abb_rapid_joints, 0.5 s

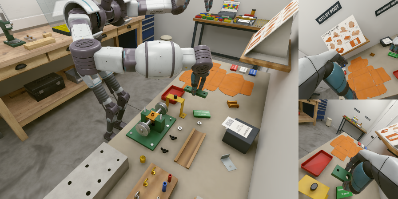R joints 109 49 -87 77 119 -69 -60, 805 -256 154, 0 1 -100, 15 99 1, 34, tips 21 30 153, 34 84 155, 9 84 155. L joints 110 42 -48 114 68 -112 57, 659 164 462, 0 0 -100, -100 0 0, 119, tips 22 14 152, 30 -130 154, 6 -130 154. Torso joints 478. Base. Camera 876 -1006 656, -32 71 -63, 91 42 0
T_ROB_R: MoveAbsJ [109.0,49.0,-86.5,76.8,119.0,-68.5,-60.0], vmax, fine, tool0;
T_ROB_R: g_MoveTo 34.1;
T_ROB_R: Set_thumb [21.4,29.8,153.2];
T_ROB_R: Set_index [33.8,84.3,154.8];
T_ROB_R: Set_middle [8.7,84.3,154.9];
T_ROB_L: MoveAbsJ [110.4,42.5,-47.8,114.5,68.1,-111.8,57.1], vmax, fine, tool0;
T_ROB_L: g_MoveTo 119.0;
T_ROB_L: Set_thumb [21.5,13.6,151.9];
T_ROB_L: Set_index [29.9,-129.6,153.6];
T_ROB_L: Set_middle [5.8,-130.1,154.5];
Set_torso [477.9];
Set_base [0.0,0.0,0.0];

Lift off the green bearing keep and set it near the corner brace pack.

T_ROB_R: MoveAbsJ [104.9,40.1,-87.2,68.2,117.9,-64.2,-62.4], vmax, fine, tool0;
T_ROB_R: g_MoveTo 19.5;
T_ROB_R: Set_thumb [23.5,55.6,146.2];
T_ROB_R: Set_index [32.5,71.8,151.7];
T_ROB_R: Set_middle [8.0,70.9,150.3];
T_ROB_L: MoveAbsJ [110.5,42.5,-47.7,114.5,68.1,-111.8,57.1], vmax, fine, tool0;
